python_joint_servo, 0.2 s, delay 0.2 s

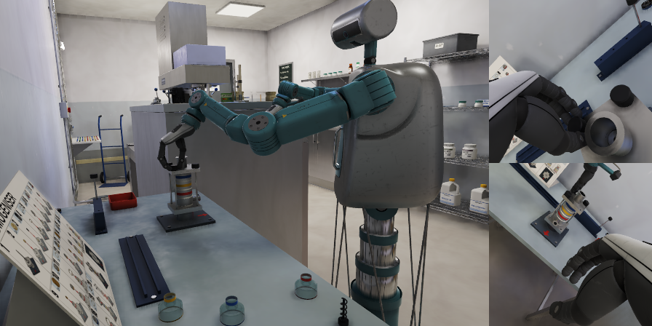R joints 96 55 -84 127 76 -63 31, 420 -128 258, 0 0 -100, 71 71 0, 38, tips 14 20 124, 24 73 125, 7 73 125. L joints 71 18 -44 68 15 -102 70, 642 260 208, 1 -1 -100, -66 -75 1, 20, tips 14 -29 125, 24 -63 126, 7 -64 126. Torso joints 367. Base. Camera 90 1162 393, 32 -93 -18, -95 -32 -3
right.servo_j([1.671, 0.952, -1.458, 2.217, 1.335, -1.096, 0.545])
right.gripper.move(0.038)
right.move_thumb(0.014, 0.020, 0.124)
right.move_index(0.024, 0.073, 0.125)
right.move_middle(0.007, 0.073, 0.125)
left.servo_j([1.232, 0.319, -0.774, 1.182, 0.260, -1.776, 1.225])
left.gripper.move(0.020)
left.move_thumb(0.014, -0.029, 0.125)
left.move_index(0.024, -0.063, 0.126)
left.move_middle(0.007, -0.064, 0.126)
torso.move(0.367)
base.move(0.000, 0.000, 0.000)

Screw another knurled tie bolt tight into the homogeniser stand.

right.servo_j([1.671, 0.954, -1.457, 2.218, 1.335, -1.095, 0.544])
right.move_thumb(0.015, 0.020, 0.124)
left.servo_j([1.277, 0.236, -0.777, 1.045, 0.186, -1.855, 1.363])
left.gripper.move(0.002)
left.move_thumb(0.018, -0.056, 0.115)
left.move_index(0.022, -0.051, 0.122)
left.move_middle(0.005, -0.052, 0.120)
